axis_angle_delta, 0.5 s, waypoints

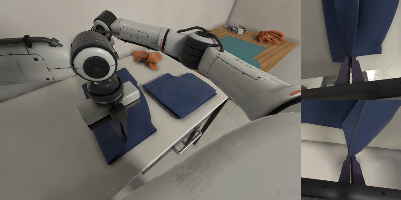R 763 -36 977, 65 34 -67, -32 93 17, 4. L 338 -43 925, 0 1 -100, 16 -99 -1, 7. Base. Head -29 49. Camera 139 -38 1282, 58 -32 -75, -48 -88 0

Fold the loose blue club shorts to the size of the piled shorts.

right position: 0.7 -4.2 -4.1; rotation: 1.00 0.07 0.00 4.2; gripper: 0.3
left position: 0.3 -2.1 -2.5; rotation: -0.74 -0.32 0.59 0.1; gripper: 0.8
base: 0.0 0.0 0.0
head: 0.1 0.0
